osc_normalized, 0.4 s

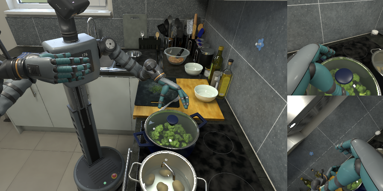R 394 -118 494, -8 99 -12, 99 9 10, 96, tips 15 -12 123, 21 106 124, 4 106 125, -13 107 122, -28 104 102. L 548 206 220, 47 -41 -78, -77 -62 -14, 96, tips 15 12 123, 21 -104 125, 4 -107 125, -12 -106 121, -28 -103 103. Camera 918 -301 722, -60 54 -59, 67 75 0

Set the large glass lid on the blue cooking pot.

[-0.003, 0.005, 0.001, 0.000, 0.000, 0.000, -1.00, 0.000, 0.000, 0.000, 0.000, 0.000, 0.000, 0.000, 0.000, 0.000, 0.000, 0.000, 0.000, 0.000, 0.000, 0.000, -0.264, 0.233, 0.335, 0.000, 0.000, 0.000, -1.00, 0.000, 0.000, 0.000, 0.000, 0.000, 0.000, 0.000, 0.000, 0.000, 0.000, 0.000, 0.000, 0.000, 0.000, 0.000]
